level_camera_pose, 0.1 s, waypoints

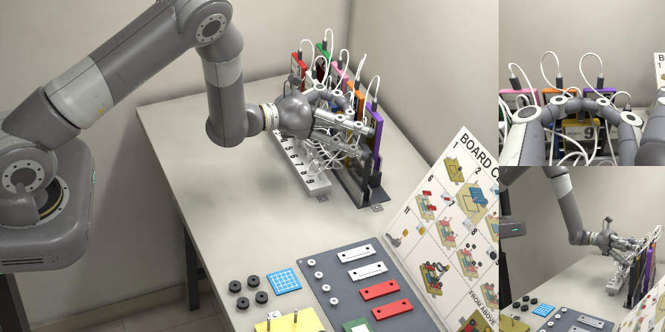R 226 1060 1376, 95 6 30, 30 4 -95, 0, tips 0 -12 158, 30 126 156, 0 7 161, -30 130 152. Base. Camera 1251, 0 67 74, 100 -1 0
R556765594595506530530504405000t500500500i500500500m500500500r500500500 B500500500

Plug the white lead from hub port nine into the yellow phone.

R555769593595507530530504405000t500515490m500476482r500497503
